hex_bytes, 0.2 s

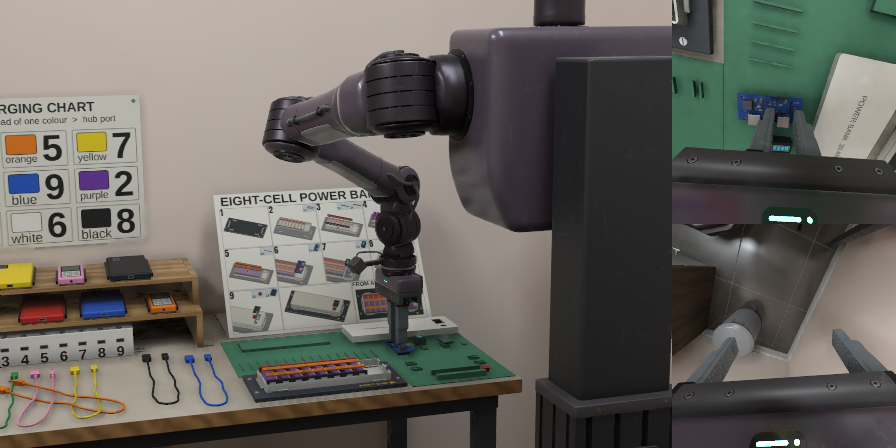R 498 403 2008, 0 100 0, -66 0 75, 110. L 108 551 1827, 0 100 0, -36 0 93, 21. Base. Camera 576, 0 18 98, 100 1 0

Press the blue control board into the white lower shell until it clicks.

8008008008008008000007FF80280B800800800FFF800800800
